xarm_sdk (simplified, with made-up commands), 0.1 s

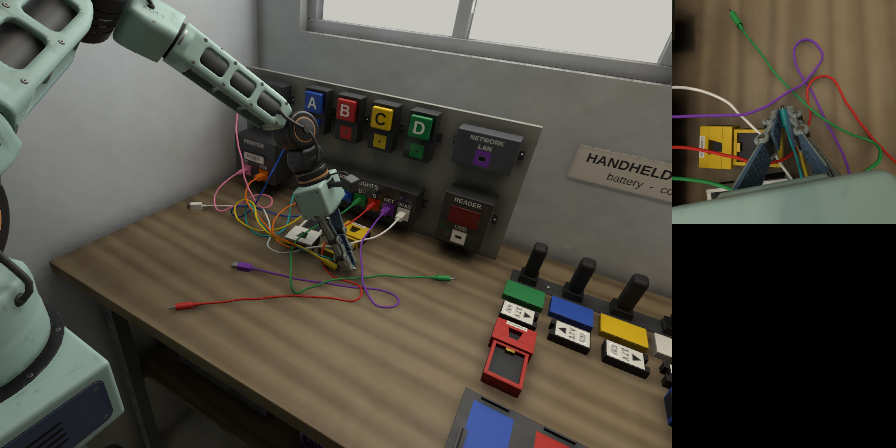R 582 -91 823, 10 -42 -90, -97 -23 0, 11. Base. Camera -11 -394 1307, 75 42 -52, 53 -84 8
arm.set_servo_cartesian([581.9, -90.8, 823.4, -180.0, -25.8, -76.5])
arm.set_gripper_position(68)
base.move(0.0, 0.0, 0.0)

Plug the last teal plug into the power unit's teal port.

arm.set_servo_cartesian([582.3, -90.6, 822.2, -179.9, -25.7, -76.5])
arm.set_gripper_position(0)
